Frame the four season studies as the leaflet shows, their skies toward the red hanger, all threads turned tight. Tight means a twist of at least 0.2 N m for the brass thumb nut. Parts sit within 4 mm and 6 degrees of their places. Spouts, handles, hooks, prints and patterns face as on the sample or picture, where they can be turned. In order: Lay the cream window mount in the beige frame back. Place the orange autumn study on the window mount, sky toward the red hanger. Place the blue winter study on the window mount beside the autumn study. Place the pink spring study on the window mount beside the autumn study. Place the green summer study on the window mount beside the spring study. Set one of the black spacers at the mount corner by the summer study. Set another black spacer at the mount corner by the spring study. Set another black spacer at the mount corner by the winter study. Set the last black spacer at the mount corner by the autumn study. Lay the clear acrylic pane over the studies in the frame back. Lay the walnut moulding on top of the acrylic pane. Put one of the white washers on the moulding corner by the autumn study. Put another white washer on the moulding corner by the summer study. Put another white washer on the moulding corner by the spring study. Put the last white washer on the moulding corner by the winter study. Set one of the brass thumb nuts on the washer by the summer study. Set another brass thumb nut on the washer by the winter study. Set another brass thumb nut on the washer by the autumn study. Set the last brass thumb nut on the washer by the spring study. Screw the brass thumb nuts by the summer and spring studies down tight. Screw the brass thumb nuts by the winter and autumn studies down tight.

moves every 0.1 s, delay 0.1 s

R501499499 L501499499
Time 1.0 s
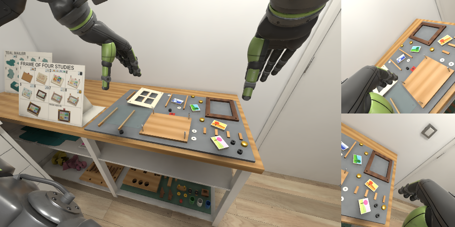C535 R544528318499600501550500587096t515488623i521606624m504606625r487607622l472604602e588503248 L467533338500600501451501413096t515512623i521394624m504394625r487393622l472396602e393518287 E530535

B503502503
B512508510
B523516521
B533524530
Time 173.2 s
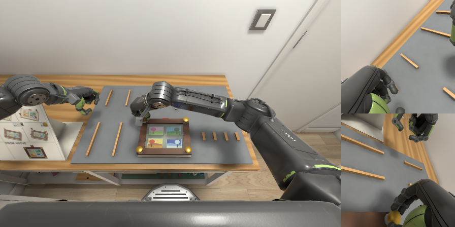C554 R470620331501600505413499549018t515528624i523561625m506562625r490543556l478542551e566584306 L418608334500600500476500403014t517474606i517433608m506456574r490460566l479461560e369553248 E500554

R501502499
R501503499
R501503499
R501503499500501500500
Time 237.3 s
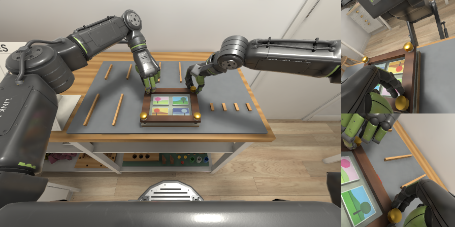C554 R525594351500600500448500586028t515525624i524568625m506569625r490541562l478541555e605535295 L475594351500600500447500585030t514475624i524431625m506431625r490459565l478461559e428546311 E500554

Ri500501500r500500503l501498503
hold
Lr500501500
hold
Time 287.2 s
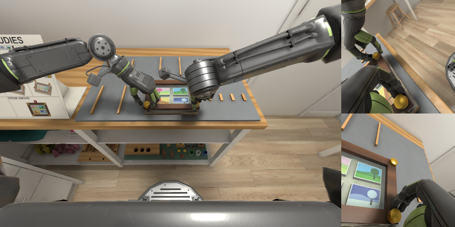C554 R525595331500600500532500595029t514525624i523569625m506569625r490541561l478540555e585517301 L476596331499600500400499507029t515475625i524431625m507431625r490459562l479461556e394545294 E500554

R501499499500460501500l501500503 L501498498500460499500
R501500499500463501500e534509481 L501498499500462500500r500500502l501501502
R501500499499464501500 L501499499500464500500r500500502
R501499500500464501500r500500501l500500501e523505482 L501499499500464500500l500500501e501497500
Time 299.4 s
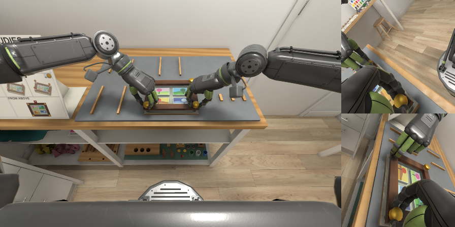C554 R526596331499600499407499538016t514534623i524566625m506566625r490543556l478542551e615540287 L476596331500600500407500537016t518466623i523434625m506435625r490457556l478458551e397539296 E500554

R503499501501523498500e499488498 L498498499500516500500
R503499501500521498500 L498498499500515501500
R503499501500516499500 L498498499500512501500
R503499501501510499500 Lt496480492
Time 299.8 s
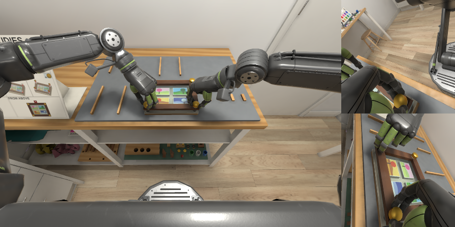C554 R526596331499600500421499562016t515534623i524566625m506566625r490543556l478542551e615537286 L476596331500600500416500555017t517466623i523434625m506435625r490457556l478458551e401541299 E500554

hold
L498498498500501500500
hold
R503499501500502499500 L498498499499502500500
R503499501500506499500t507521491i497486495 L498498499499506501500
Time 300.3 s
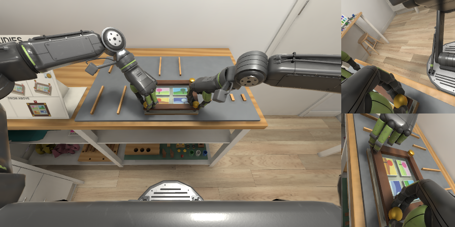C554 R526596331499600500424499565016t515534623i524566625m506565625r490543556l478542551e615536286 L476596331501600500418500557017t516466623i523435625m506435625r490457556l478458551e402541300 E500554

R503499501500511499500 L498498499500511501500
R503498501500516498500 L498498499500517500500e514497508
R503498501500519498500 L498498499500521500500t495480492m500514493
R503498501500518499500 L498498499500520501500
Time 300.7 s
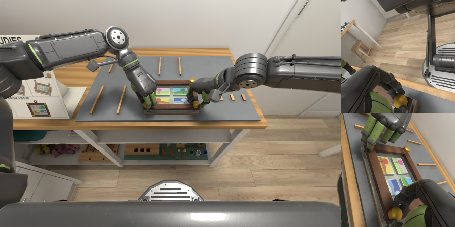C554 R526596331499600500431499572016t516534623i525566625m506565625r490543556l478542551e614536287 L476596331500600500425500566017t516466623i523435625m506435625r490457556l478458551e406541302 E500554

R503499501500514499500 L498498498500515501500
R503499501500509499500 L498498498500509500500
R502498500
Re497495501
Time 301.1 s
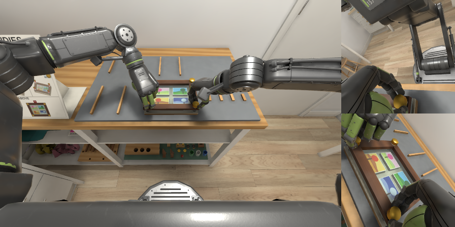C554 R526596331499600500448500586016t516534623i524566625m506562624r490543556l478542551e612535288 L476596331500600500443500582017t516467623i523435625m505435625r490457556l478458551e410541304 E500554

Ri497485495m500491496
hold
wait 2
R501499500t504517494i498488497m499493497 L499498498t496484494i499510497m500510496
R500499500t501506498i499496499m500498499 L500498498t498495498i500503499m500504499
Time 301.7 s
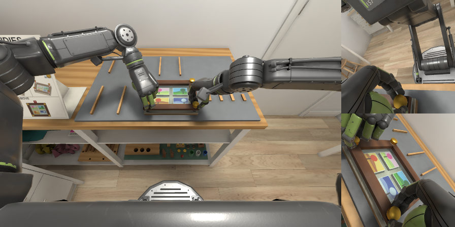C554 R526596331499600500449500586016t517533623i524566625m507562624r490543556l478542551e612535288 L476596331500600500443500582017t516467623i523435625m505435625r490457556l478458551e410541304 E500554

R499498500t500499500i500501500m500501500 L501498498t500501500i500499500m500499500
Rt500497500i500504500m500503500 L501498499t500503500i500497500m500496500
R499498499500499499500t501497500i500504500m500504500 L501498499500499500500i500496500
R498498499500491500500 L501498499500489500500
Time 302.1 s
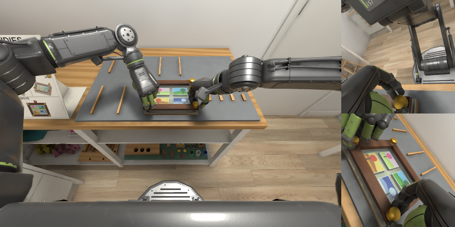C554 R526596331500600500449500586021t516530624i524568625m507564624r490543556l478542551e612534289 L476596331500600500444500583022t516470624i523433625m505433625r490457556l478458551e411541305 E500554

R498498499500481500500i500499500 L501498499500476500500t499500500i499500500
R500498499500472500500i500497500 L500499499500464500500i500501500e472496483
R500498499500466500500 L499499498501457501500
R499499500500463501500t499498500i500499500m500501500r500499502l500499502 L499499498501455501500e469489476
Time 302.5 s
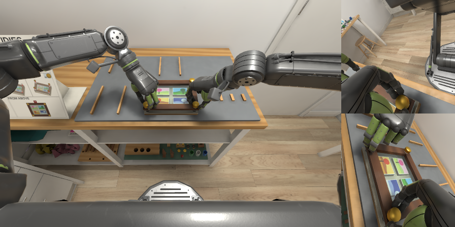C554 R526595331500600500425500566024t517529623i524568625m507567624r490543556l478542551e613535287 L476596331500600500416500554025t515472624i523432625m505432625r490457556l478458551e404541301 E500554

R499499500500462501500e500519505 L500499498500454500500
R500499500500462501500t499498500 L500499499500457499500
R500500499500459500500t499498501i500501501m500501501r500498503l500500502 L500498499500463499500e488480483
R499499499500461500500r500498503 L501498498500474499500
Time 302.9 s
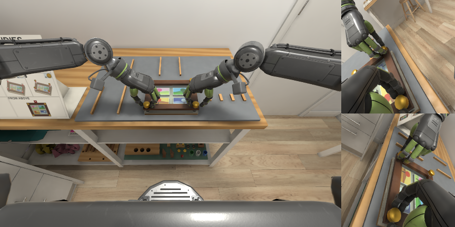C554 R526595332500600500401500517026t516527624i524568625m507568624r490542558l478541553e613541289 L476596331500600500400500492025t515472624i523432625m505432625r490457556l478458551e393535291 E500554

R499498499500468501500r500498503 L501498498500487500500t501499499
R500499499500478501500t500499500r500500502l501498503 L500499499
Rm500501500r500500502l501498503
Ri499501500r500500502l501499503
